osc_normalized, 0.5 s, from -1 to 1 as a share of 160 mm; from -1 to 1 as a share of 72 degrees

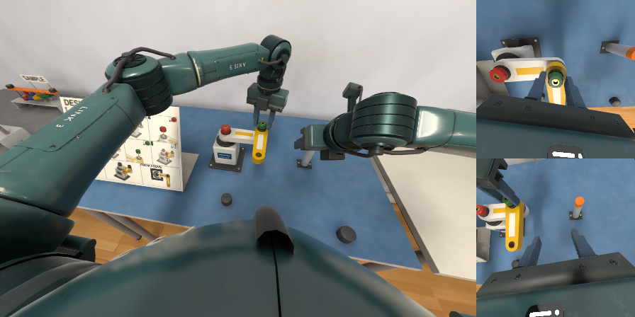R 435 -129 238, 60 9 -79, 14 -99 0, 59. L 554 1 203, 1 2 -100, -30 -96 -2, 37. Base. Head 9 49. Camera 106 13 533, 64 10 -76, 16 -99 0

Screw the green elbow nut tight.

[0.000, 0.000, 0.000, 0.000, 0.000, 0.000, -0.07, 0.000, 0.000, 0.000, -0.006, -0.015, 0.810, 0.33, 0.000, 0.000, 0.000, 0.000, 0.000]
